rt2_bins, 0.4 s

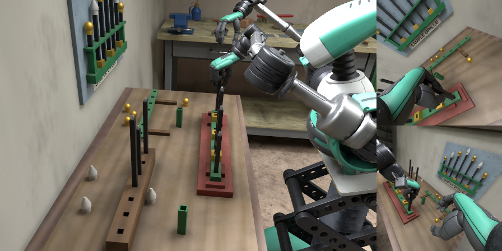R 426 -395 278, 2 42 -91, 84 49 24, 43, tips 15 18 124, 24 75 126, 6 76 125, -10 41 66, -21 39 60. L 453 -197 167, 0 2 -100, -100 -4 0, 2, tips 15 -34 124, 16 -56 126, 7 -45 63, -10 -43 56, -22 -42 50. Base. Camera 497 935 615, 5 -88 -48, -100 -8 5

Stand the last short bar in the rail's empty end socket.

0 128 128 128 128 128 128 141 128 128 128 128 128 128 128 128 128 128 128 128 128 128 128 128 128 126 128 128 128 255 128 128 128 128 128 128 128 128 128 128 128 128 128 128 128 128 128 128
